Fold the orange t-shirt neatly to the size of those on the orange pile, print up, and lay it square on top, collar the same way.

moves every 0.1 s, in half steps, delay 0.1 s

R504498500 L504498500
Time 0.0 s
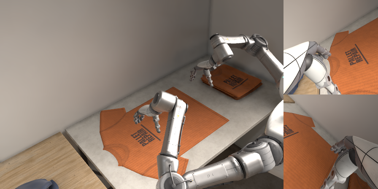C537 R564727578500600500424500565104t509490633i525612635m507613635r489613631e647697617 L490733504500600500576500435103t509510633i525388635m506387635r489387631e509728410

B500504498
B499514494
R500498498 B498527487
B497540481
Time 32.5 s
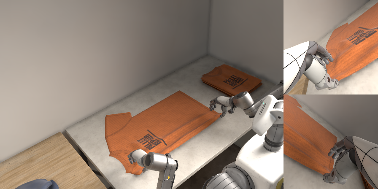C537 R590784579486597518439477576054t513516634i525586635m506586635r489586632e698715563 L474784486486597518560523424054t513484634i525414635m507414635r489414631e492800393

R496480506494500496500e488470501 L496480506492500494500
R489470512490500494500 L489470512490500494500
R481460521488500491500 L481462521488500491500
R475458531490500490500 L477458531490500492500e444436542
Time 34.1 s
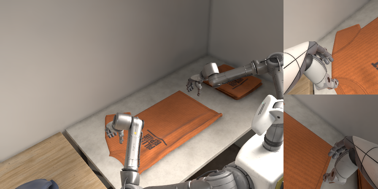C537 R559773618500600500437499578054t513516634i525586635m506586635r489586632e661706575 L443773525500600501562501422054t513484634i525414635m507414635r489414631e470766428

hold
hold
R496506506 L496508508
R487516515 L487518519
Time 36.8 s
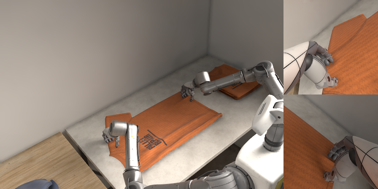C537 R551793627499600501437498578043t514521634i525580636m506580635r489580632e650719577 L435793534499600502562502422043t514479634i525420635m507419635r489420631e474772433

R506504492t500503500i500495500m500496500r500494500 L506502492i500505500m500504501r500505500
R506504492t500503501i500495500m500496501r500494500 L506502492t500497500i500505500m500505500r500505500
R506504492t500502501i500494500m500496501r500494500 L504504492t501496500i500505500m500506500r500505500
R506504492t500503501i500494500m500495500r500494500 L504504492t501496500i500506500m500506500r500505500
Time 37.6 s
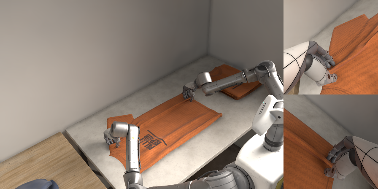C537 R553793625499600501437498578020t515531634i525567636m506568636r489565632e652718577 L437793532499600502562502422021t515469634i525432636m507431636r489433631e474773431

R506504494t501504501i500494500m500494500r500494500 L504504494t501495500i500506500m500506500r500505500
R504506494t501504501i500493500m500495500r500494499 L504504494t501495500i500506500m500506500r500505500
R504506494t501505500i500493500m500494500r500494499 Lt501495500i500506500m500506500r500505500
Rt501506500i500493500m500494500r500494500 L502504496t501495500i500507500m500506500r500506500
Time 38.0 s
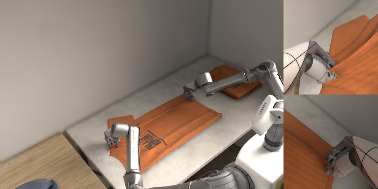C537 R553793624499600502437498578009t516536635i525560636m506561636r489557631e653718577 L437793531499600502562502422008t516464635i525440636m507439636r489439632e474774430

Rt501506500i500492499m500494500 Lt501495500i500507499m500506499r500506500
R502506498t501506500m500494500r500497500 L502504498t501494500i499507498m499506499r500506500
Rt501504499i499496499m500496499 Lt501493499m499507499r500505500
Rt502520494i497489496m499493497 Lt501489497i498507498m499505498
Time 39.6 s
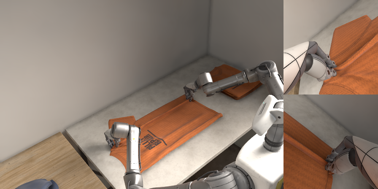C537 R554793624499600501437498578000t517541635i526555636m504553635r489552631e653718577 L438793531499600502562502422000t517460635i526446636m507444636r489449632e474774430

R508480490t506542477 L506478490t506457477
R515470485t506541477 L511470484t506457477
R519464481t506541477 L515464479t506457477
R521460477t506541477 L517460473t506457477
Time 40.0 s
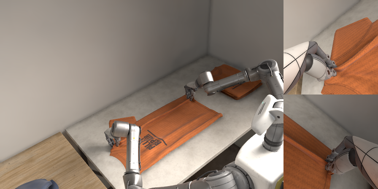C537 R556788622499600501437498578000t517542635i526555636m504553635r489552631e657715577 L439788529499600502562502422000t517460635i526446636m507444636r489449632e473772428

R523454473t506541478 L521454469t506457477
R527450467t506541478e526466491 L526450465t506457477
R530448463t506541478 L528448463t506457477
R532446463t506541478 L528446461t506457477
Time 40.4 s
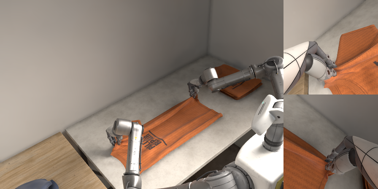C537 R561779616499600502437498578000t517542635i526555636m504553635r489552631e664708575 L444779523499600502562503422000t517460635i526446636m507444636r489449632e471770423

R532446463t506541478 L530446461t506457477
R532446461t506541478 L530444461t506457477
R532448459t506541478 L532446461t506457477
R532446461t506541478 L530444459t506457477
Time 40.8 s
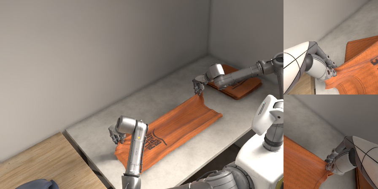C537 R567768608499600502437498578000t517542635i526555636m504553635r489552631e673703571 L450768515499600502562503422000t517460635i526446636m507444636r489449632e469767420

R532446461t506541478 L530446459t506457477e483464481
R532446461t506541478 L530444459t506457477e475444469
R532446459t506541478e527470479 L532444459t506457477e474428457
R532444459t506541478 L532444459t506457477e476420455
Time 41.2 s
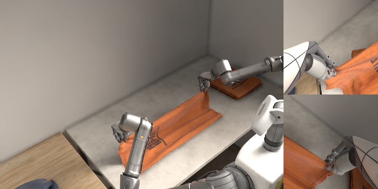C537 R574757600499600502437498578000t517542635i526555636m504553635r489552631e681697567 L456757507499600502562502422000t517460635i526446636m507444636r489449632e464757412

R532446459t506541478 L532444459t506457477e478412447
R532448461t506541478 L530446459t506457477e484414449
R532446463t506541478 L530446459t506457477e491432466
R530446463t506541478 L530446461t506457477e495438468
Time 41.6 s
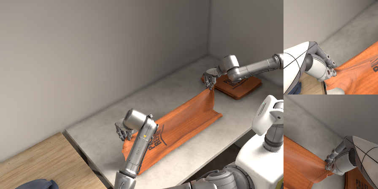C537 R580746592499600502437498578000t517542635i526555636m504553635r489552631e688692562 L463746498498600502562502422000t517460635i526446636m507444636r489449632e461741402

R528450465t506541478 L530448463t506457477e497436466
R525452467t506541478e509494488 L525450467t506457477e499446476
R525456469t506541478e517486485 L523454469t506457477
R523460475t506541478e509486488 L521460473t506457477e503462486
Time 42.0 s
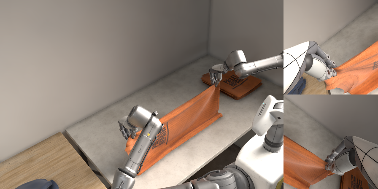C537 R586736585499600502437498578000t517542635i526555636m504553635r489552631e693690558 L468736491499600502562502422000t517460635i526446636m507444636r489449632e461730396

R519466477t506541478e513488487 L519464475t506457477e505454478
R517474481t506541478 L515472481t506457477e505460480
R513480485t506541478 L511478484t506457477e504474490
R506486490t506541478 L506486490t506457477
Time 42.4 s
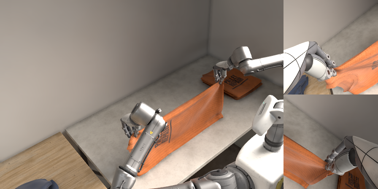C537 R590729581499600502437498578000t517542635i526555636m504553635r489552631e696688555 L472729487499600502562502422000t517460635i526446636m507444636r489449632e462722392

Rt506541478 Lt506457477
Rt506541478 Lt506457477
Rt506541478 Lt506457477
Rt506541478 L502498498t506457477
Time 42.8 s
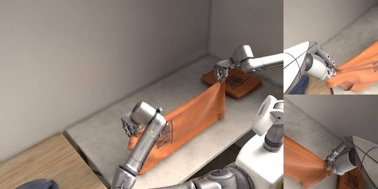C537 R590729580499600501437498578000t517542635i526555636m504553635r489552631e697688555 L472728486499600502562502422000t517460635i526446636m507444636r489449632e462721391

Rt506541478 Lt506457477
Rt506541478 Lt506457477
Rt506541478 Lt506457477
Rt506541478 Lt506457477
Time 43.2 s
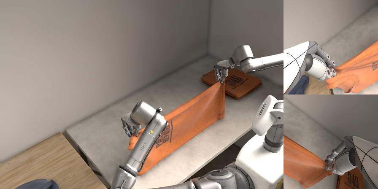C537 R590729580499600501437498578000t517542635i526555636m504553635r489552631e697688555 L472728486499600502562502422000t517460635i526446636m507444636r489449632e462721391

Rt506541478 Lt506457477
Rt506541478 Lt506457477
Rt506541478 Lt506457477
Rt506541478 Lt506457477
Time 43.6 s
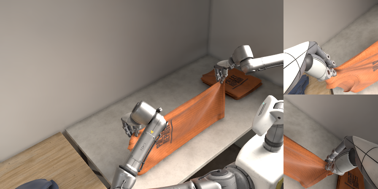C537 R590729580499600501437498578000t517542635i526555636m504553635r489552631e697688555 L472728486499600502562502422000t517460635i526446636m507444636r489449632e462721391

Rt506541478 Lt506457477
Rt506541478 Lt506457477
Rt506541478 Lt506457477
Rt506541478 Lt506457477
Rt506541478 Lt506457477
Rt506541478 Lt506457477
Rt506541478 Lt506457477
R502496500t506541478 L502496498t506457477
R500490502502500500500t506541478 L500490502500500502500t506457477
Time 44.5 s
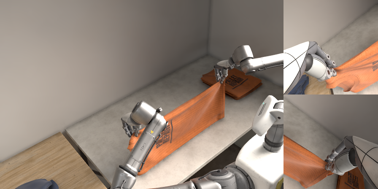C537 R590728580499600501437498578000t517542635i526555636m504553635r489552631e697688555 L472728486499600502562502422000t517460635i526446636m507444636r489449632e462721391

R496480506504500502500t506541478 L496480506502500502500t506457477
R491470512t506541478 L492470510504500502500t506457477
R487460515504500504500t506541478 L487460515504500504500t506457477
R483452521504500504500t506541478 L481452523504500504500t506457477
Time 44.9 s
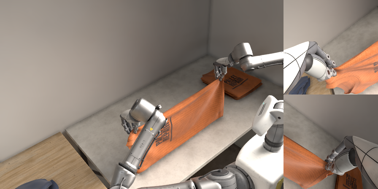C537 R588723583498600504437496578000t517542635i526555636m504553635r489552631e695686556 L470723489497600504562505422000t517460635i526446636m507444636r489449632e462720395

R479446529504500504500t506541478 L479446529504500504500t506457477
R475442533504500502500t506541478 L475442531506500504500t506457477e501466530
R473438533506500502500t506541478 L473438533t506457477e503458528
R473436533506500504500t506541478 L473434531506500504500t506457477
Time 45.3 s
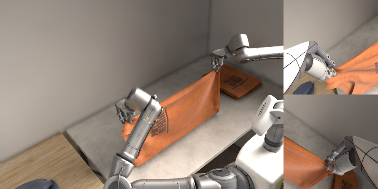C537 R582711590496600506437492578000t517542635i526555636m504553635r489552631e688683558 L465711496495600506562508422000t517460635i526446636m507444636r489449632e461713402

R474434535t506541478e460478508 L473434533t506457477
R474434537504500504500t506541478e458476508 L472434535504498504500t506457477
R470434535506500504500t506541478e454478508 L472436537506498504500t506457477
R470436537t506541478e450480508 L470436539506500504500t506457477
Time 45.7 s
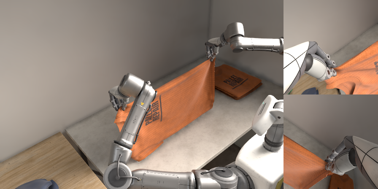C537 R576698598493599509437489577000t517542635i526555636m504553635r489552631e680679559 L459697504493599509562511423000t517460635i526446636m507444636r489449632e462707413

R470436539506502502500t506541478 L468436539506500504500t506457477
R466438543506502504500t506541478 L466438541t506457477
R464440544506500504500t506541478 L466440545504500504500t506457477
R464442548506500504500t506541478 L464442546506500506500t506457477
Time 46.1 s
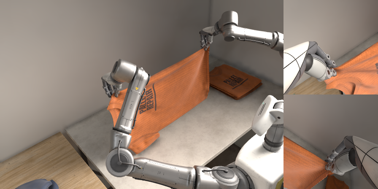C537 R568685607491599511438486577000t517542635i526555636m504553635r489552631e668675560 L451685513492599511562514423000t517460635i526446636m507444636r489449632e465700425

R464446548506500504500t506541478 L462446548t506457477
R464452546506500504500t506541478 L462452546506500504500t506457477
R466458543506500504500t506541478 L464458544506500504500t506457477
R470466537506500502500t506541478e442488498 L470466537506500506500t506457477
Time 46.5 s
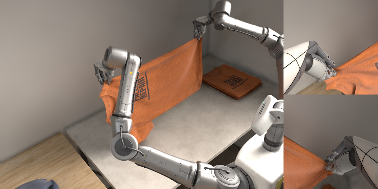C537 R560675618489598514438482577000t517542635i526555636m504553635r489552631e655672561 L443675523490598514561517423000t517460635i526446636m507444636r489449632e470693436

R477474529506500502500t506541478 L477474529506500506500t506457477
R487484513t506541478 L487484515t506457477
R498494502t506541478 Lt506457477
Rt506541478 Lt506457477
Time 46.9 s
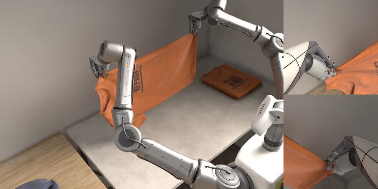C537 R557672622488598516438480576000t517542635i526555636m504553635r489552631e649670560 L439671528487598516561520423000t517460635i526446636m507444636r489449632e472691440

R504498498t506541478 L502498496t506457477
Rt506541478 Lt506457477
Rt506541478 Lt506457477
Rt506541478 Lt506457477
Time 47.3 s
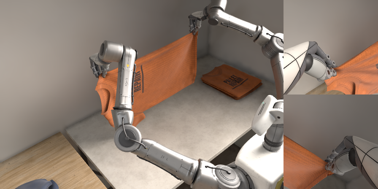C537 R557672622488598516438480576000t517542635i526555636m504553635r489552631e650670560 L439671528487598516561521423000t517460635i526446636m507444636r489449632e472691440

Rt506541478 Lt506457477
Rt506541478 Lt506457477
Rt506541478 Lt506457477
Rt506541478 Lt506457477
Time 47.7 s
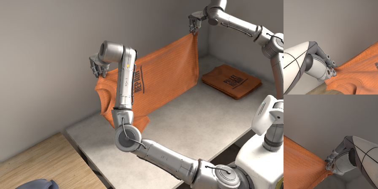C537 R557672622488598516438480576000t517542635i526555636m504553635r489552631e650670560 L439671528487598516561521423000t517460635i526446636m507444636r489449632e472691440

Rt506541478 Lt506457477
Rt506541478 Lt506457477
Rt506541478 Lt506457477
Rt506541478 Lt506457477
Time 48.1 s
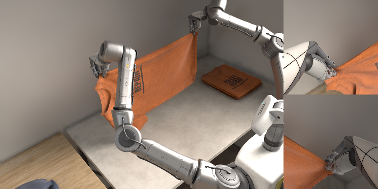C537 R557672622488598516438480576000t517542635i526555636m504553635r489552631e650670560 L439671528487598516561521423000t517460635i526446636m507444636r489449632e472691440

Rt506541478 Lt506457477
Rt506541478 Lt506457477
Rt506541478 Lt506457477
Rt506541478 Lt506457477
